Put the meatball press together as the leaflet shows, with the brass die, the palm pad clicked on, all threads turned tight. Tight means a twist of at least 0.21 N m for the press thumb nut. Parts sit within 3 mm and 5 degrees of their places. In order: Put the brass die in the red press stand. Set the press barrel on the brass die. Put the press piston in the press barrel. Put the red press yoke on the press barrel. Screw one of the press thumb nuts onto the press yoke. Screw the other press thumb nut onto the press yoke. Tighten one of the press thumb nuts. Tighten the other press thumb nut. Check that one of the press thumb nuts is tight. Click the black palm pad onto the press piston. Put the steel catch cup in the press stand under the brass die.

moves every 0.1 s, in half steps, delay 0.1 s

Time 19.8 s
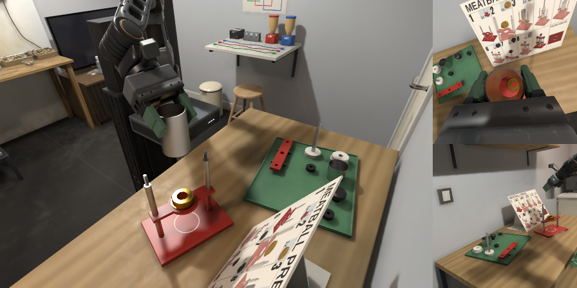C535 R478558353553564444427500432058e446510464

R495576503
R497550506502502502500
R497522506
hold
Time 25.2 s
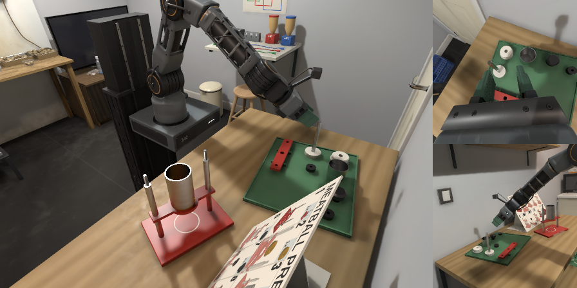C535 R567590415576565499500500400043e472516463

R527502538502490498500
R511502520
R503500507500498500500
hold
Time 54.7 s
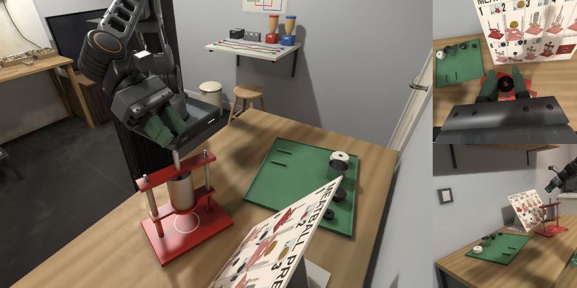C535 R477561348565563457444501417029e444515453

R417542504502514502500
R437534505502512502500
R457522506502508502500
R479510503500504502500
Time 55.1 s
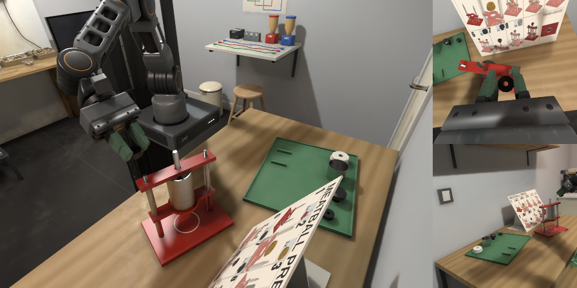C535 R458569348559564450435501424029e440515454

hold
R502500500
hold
R502500498
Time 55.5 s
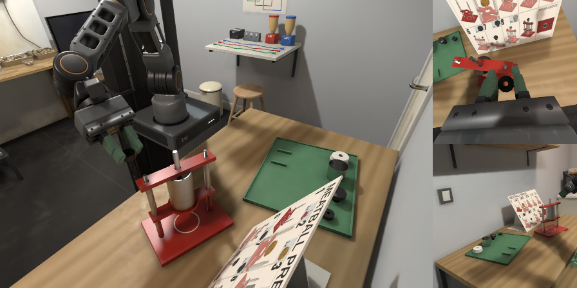C535 R456570349558564449434500425029e439515454

R516502486
R530504474
R537508467502500498500
R537512469
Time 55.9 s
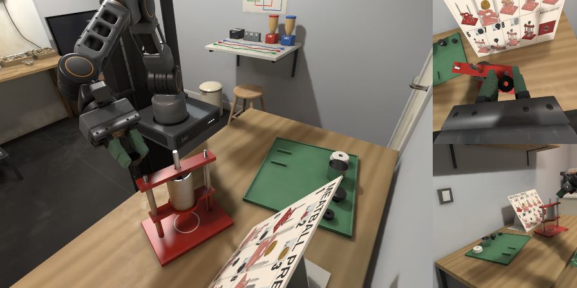C535 R460571345558564450434500425029e440516452

R523518481500502500500
R509520495
R500518500
R500516500
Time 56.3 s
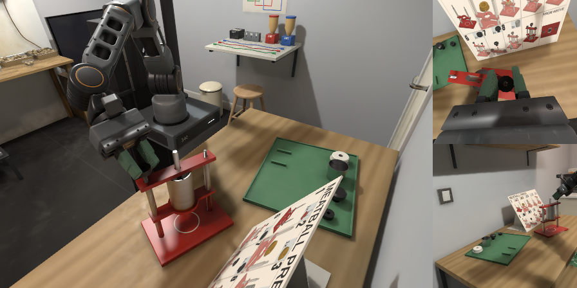C535 R465575342558564449433501425029e442518448

R500516500
R500514500
R500508500
hold
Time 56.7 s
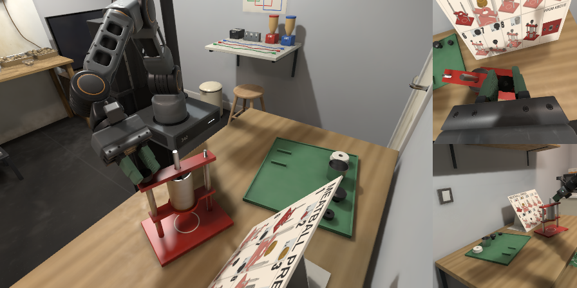C535 R464578341557564450433501425029e442519447

hold
hold
hold
R502500500
hold
hold
R502500500500500500514
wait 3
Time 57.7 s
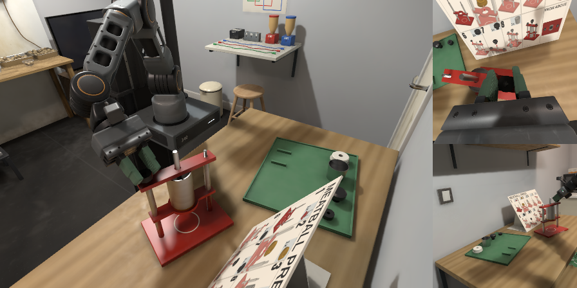C535 R465578342558564450433501425035e442519447

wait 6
R498500500
hold
hold
hold
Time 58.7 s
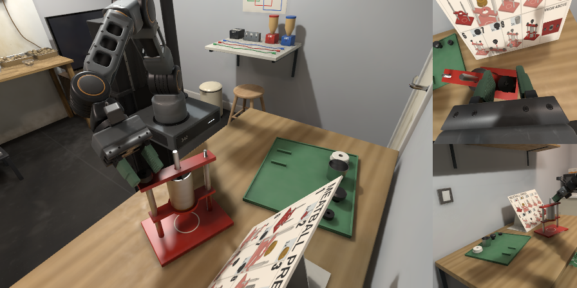C535 R464578341557564450433501425043e442519447

R488486512
R479468521500498500495
R498450514498496498500
R528442500498492498500
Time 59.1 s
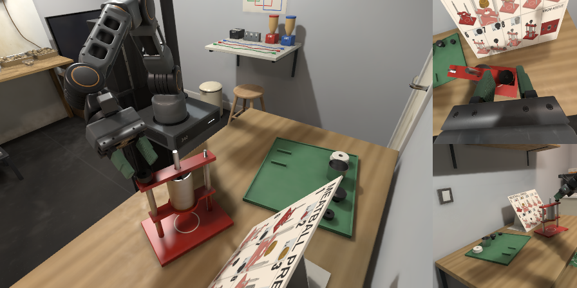C535 R462573344558564450434501425043e441517449

R556440488498488498500
R575444480498486498500
R590462480498484498500
R597480483496484497500
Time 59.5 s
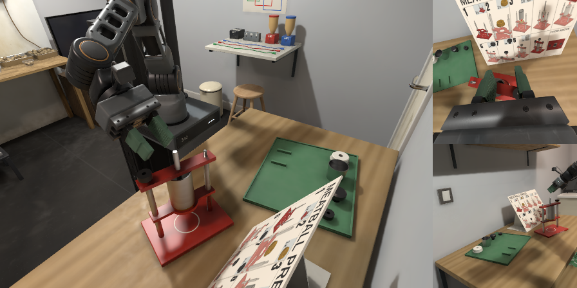C535 R475561342564563455441501419038e444517449

R599498488497484495500
R598514492497484495500
R598530496497486495500
R593540501499486496500
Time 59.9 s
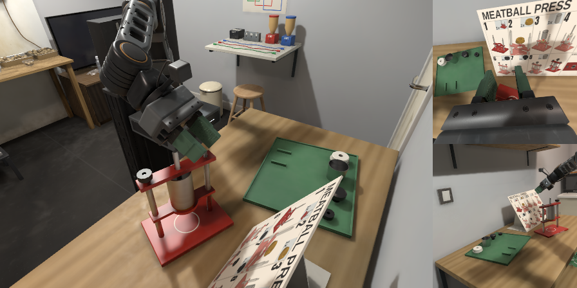C535 R497562340570560462452501412038e450521443

R588544504499486496500
R588548508498488498500
R587550512498488498500
R587552516498488498500
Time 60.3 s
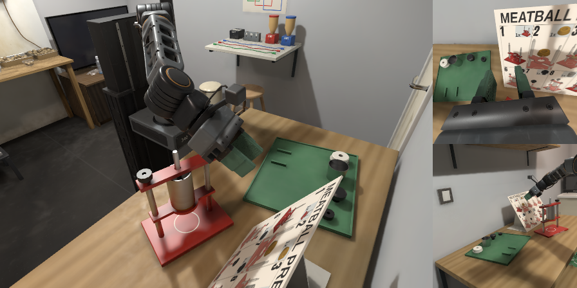C535 R517572341575558468461501408038e457526438

R584552518498488498500
R584552522498488498500
R579552525500490498500
R579554529500490500500
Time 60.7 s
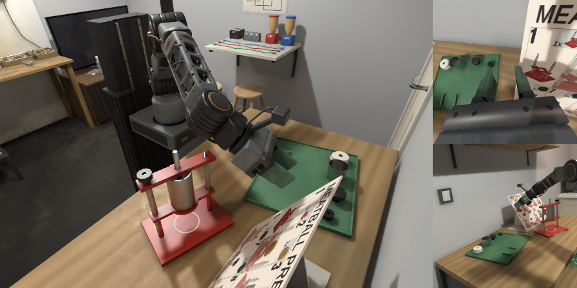C535 R536584346578557475469501405038e465532434

R576558531498490500500
R572560532500490500500
R568568534500490500500
R560574533500492500500
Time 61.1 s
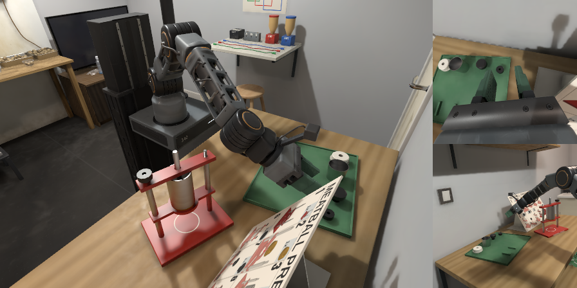C535 R553597353580557481477500403038e474538433

R539580522500494500500
R517578510
R505564505
R500544502
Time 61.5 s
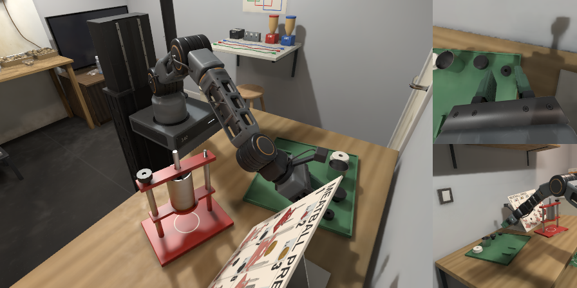C535 R560614358580557484480500402038e480546430

R498522500
R498506500
hold
hold
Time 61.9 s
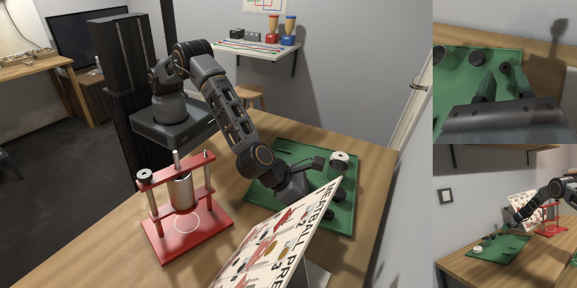C535 R560618358580557484480500402038e481548429

R514512498
R529522496
R537530493
R537530493
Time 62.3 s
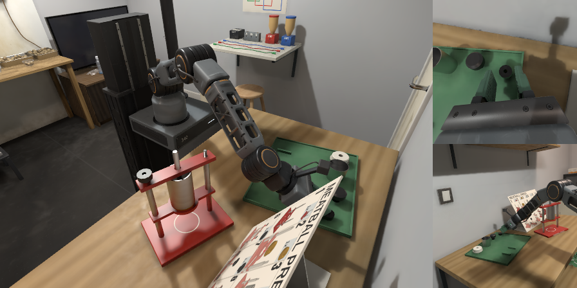C535 R564622357580557484480500402038e483551428

R531524494
R521516495
hold
R502502500
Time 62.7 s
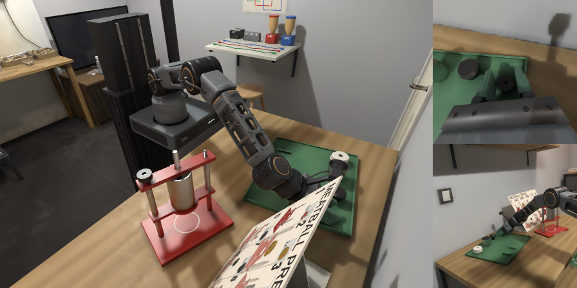C535 R570626356580557484480500402038e486560427

R500500500500500500463
hold
R500500500
hold
hold
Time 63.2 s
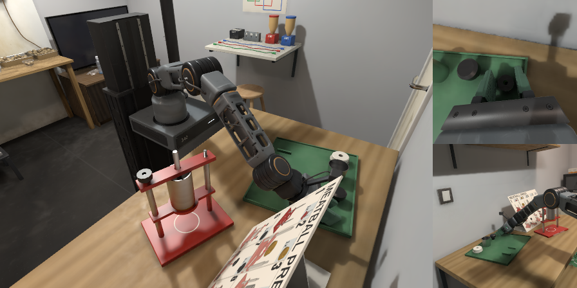C535 R570627356580557484480500402036e487560426

hold
hold
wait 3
R498476500
R494450497500502500500
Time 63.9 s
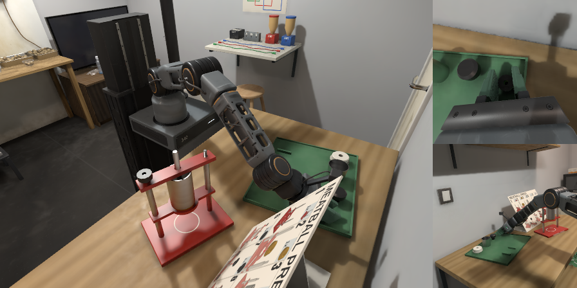C535 R570627356580557484480500402028e487560426

R477430491500504502500
R460422482500508500500
R446420480500510500500
R436420481500510500500
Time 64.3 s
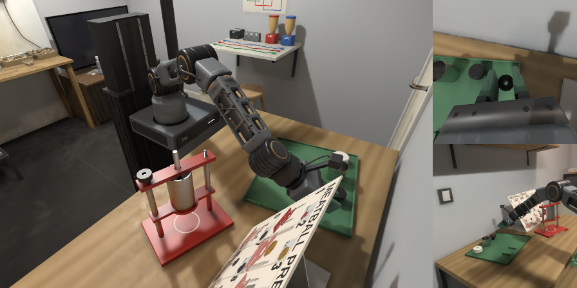C535 R565613354580557481477500403028e483550429

R430422484500512500500
R425428485500512500500
R421430489500514502500
R418434494502514502500
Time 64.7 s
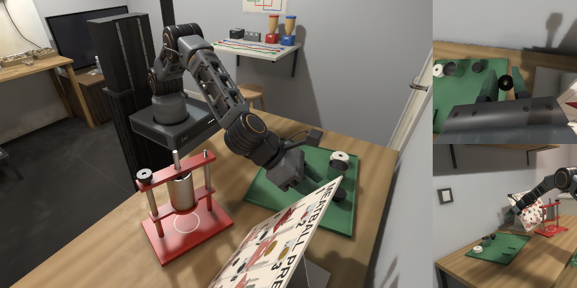C535 R550595350578557474468500405028e474537433

R415438502500514500500
R412442506500514500500
R410446509500516500500
R409450515500516500500
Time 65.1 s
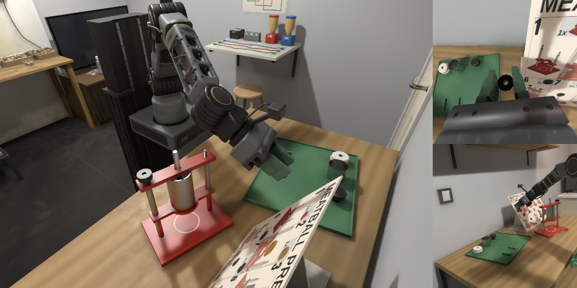C535 R531581350574557465458500409028e464525441

R408454523500516502500
R407460529502516502500
R408470535502516500500
R407480541500516500500
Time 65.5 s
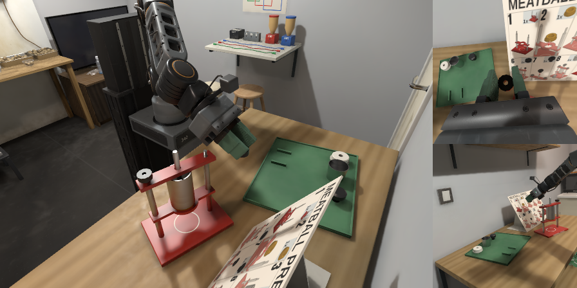C535 R510571354569557456447500415028e454515453

R413492546500518500500
R423504548500516500500
R442508540500512502500
R462508527502508502500
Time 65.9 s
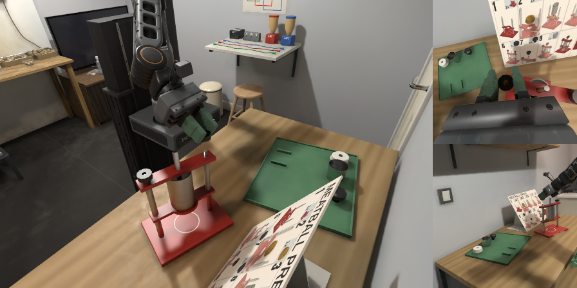C535 R491569364564557448437500423028e448509468

R480506513502504500500
R493504503500502500500
hold
R502500500
